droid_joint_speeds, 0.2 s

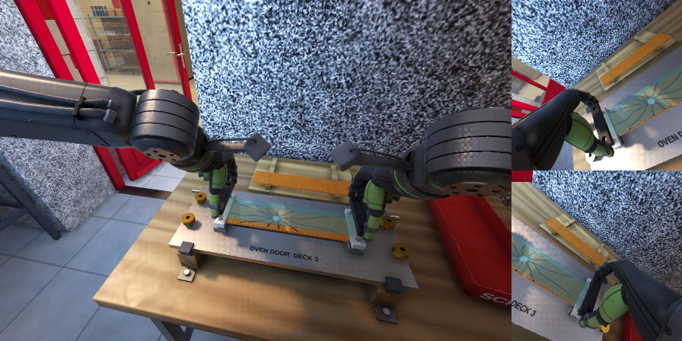R joints 123 46 -97 129 81 -83 84, 406 -131 136, 0 0 -100, 100 1 0, 86, tips 16 -4 124, 23 97 125, 6 98 125, -10 41 57, -22 42 51. L joints 139 44 -116 129 85 -71 84, 408 141 134, 0 0 -100, -100 -1 0, 87, tips 15 4 125, 24 -98 126, 6 -98 126, -10 -41 57, -22 -42 52. Torso joints 296. Base. Camera 107 16 430, 79 15 -59, 18 -98 0

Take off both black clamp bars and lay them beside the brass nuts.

[0.00, 0.00, 0.00, 0.00, 0.00, 0.00, 0.00, 0.26, 0.000, 0.000, 0.000, 0.000, 0.000, 0.000, 0.000, 0.000, 0.000, -0.004, 0.007, -0.006, 0.000, 0.000, 0.000, 0.00, 0.00, 0.01, -0.01, 0.01, 0.00, -0.01, 0.25, 0.000, 0.000, 0.000, 0.000, 0.000, 0.000, 0.000, 0.000, 0.000, 0.001, -0.008, -0.005, -0.003, -0.003, -0.008, 0.000, 0.000, 0.000, 0.00]
